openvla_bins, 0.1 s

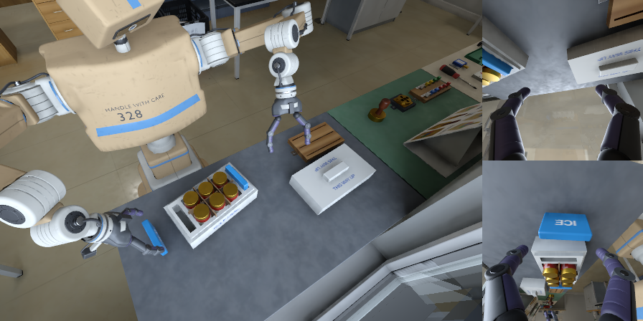R -253 192 631, 31 31 90, -62 -65 44, 112, tips 0 -64 146, 0 64 147. L 152 -51 730, 14 92 36, 96 -21 17, 108, tips 0 62 146, 0 -62 147. Base. Camera 741, 2 -57 -82

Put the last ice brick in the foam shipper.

127 129 131 128 128 128 225 128 128 128 128 128 128 128 128 128 128 128 128 217 128 128 128 128 128 128 128 128 128
